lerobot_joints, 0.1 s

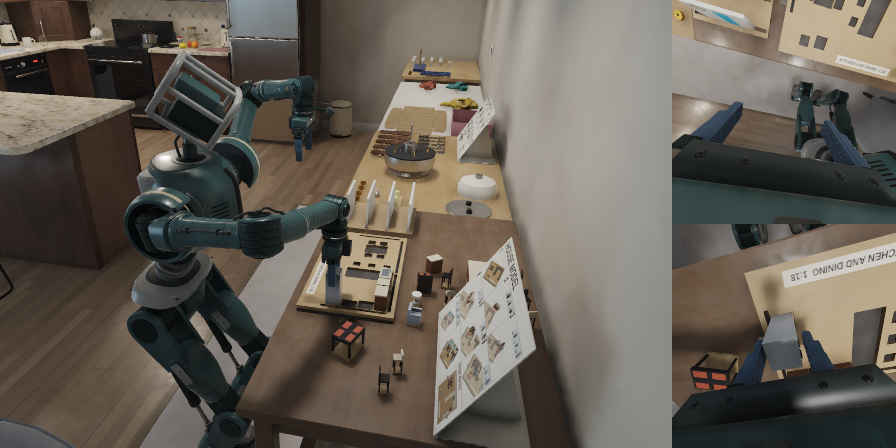R joints 104 21 -105 98 -78 79 -105, 436 -43 102, 0 -1 -100, 0 100 -1, 50. L joints 19 119 17 123 -45 102 -142, 255 330 322, 0 0 -100, 0 -100 0, 110. Torso joints 372. Base. Camera 663 -1172 855, -17 87 -46, 98 20 1
{"right_j1.pos": 104.3, "right_j2.pos": 20.7, "right_j3.pos": -105.0, "right_j4.pos": 98.5, "right_j5.pos": -78.2, "right_j6.pos": 79.0, "right_j7.pos": -105.4, "right_grip.pos": 45, "left_j1.pos": 19.1, "left_j2.pos": 119.2, "left_j3.pos": 17.3, "left_j4.pos": 123.2, "left_j5.pos": -45.0, "left_j6.pos": 102.4, "left_j7.pos": -142.1, "left_grip.pos": 100, "t1.pos": 372.2, "forward.pos": 0.0, "left.pos": 0.0, "turn_left.pos": 0.0}

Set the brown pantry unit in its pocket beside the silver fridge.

{"right_j1.pos": 105.4, "right_j2.pos": 20.9, "right_j3.pos": -104.0, "right_j4.pos": 98.4, "right_j5.pos": -77.1, "right_j6.pos": 80.3, "right_j7.pos": -105.6, "right_grip.pos": 45, "left_j1.pos": 19.2, "left_j2.pos": 119.1, "left_j3.pos": 17.3, "left_j4.pos": 123.2, "left_j5.pos": -45.0, "left_j6.pos": 102.4, "left_j7.pos": -142.0, "left_grip.pos": 100, "t1.pos": 372.3, "forward.pos": -0.1, "left.pos": 0.0, "turn_left.pos": 0.0}
